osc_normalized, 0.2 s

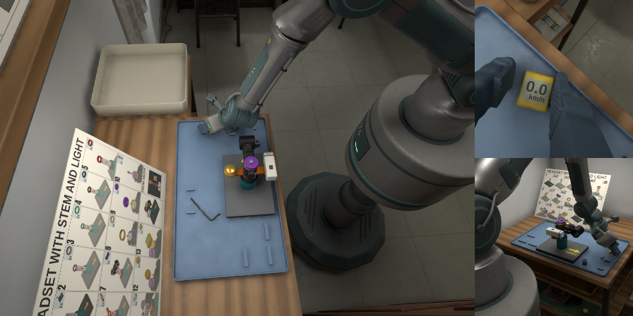R 629 35 24, 39 -39 -84, -71 -70 -1, 44. Camera 464 571 801, 8 -48 -88, -98 -22 3

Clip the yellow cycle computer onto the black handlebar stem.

[0.001, -0.001, -0.002, 0.000, 0.000, 0.000, 0.91]
